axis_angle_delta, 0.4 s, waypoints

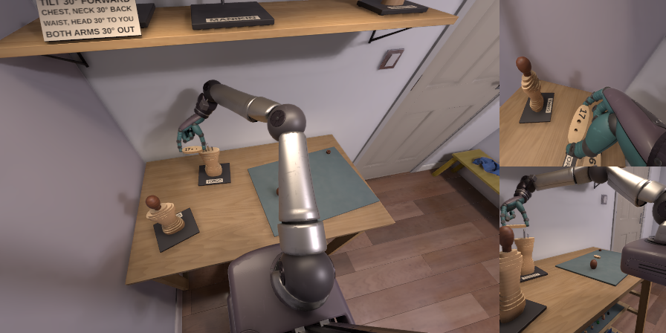R 579 257 262, -46 4 -89, 10 99 -1, 53, tips 16 1 125, 15 93 126, 6 45 63, -10 43 56, -22 42 50. Base. Camera 17 139 805, 61 -13 -79, -21 -98 0

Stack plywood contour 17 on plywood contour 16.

position: 4.4 -5.5 -0.6; rotation: 0.61 0.07 0.79 0.5; gripper: 3.8; thumb: 0.1 1.7 0.0; index: 0.1 -1.7 0.0; middle: 0.0 0.0 0.0; ring: 0.0 0.0 0.0; little: 0.0 0.0 0.0
base: 0.0 0.0 0.0
